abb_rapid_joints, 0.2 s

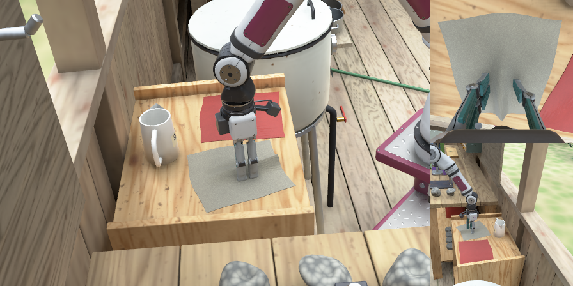R joints 32 30 -17 118 15 35 -27, 638 -318 819, 0 0 -100, -54 -84 0, 47. Torso joints 311. Camera 1289 338 1590, -52 -60 -61, -69 71 -10
MoveAbsJ [31.5,29.7,-17.2,117.7,15.4,34.7,-26.9], vmax, fine, tool0;
g_MoveTo 47.1;
Set_torso [310.6];

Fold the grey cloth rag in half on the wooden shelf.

MoveAbsJ [31.7,30.0,-16.9,118.0,15.7,33.7,-27.2], vmax, fine, tool0;
g_MoveTo 43.0;
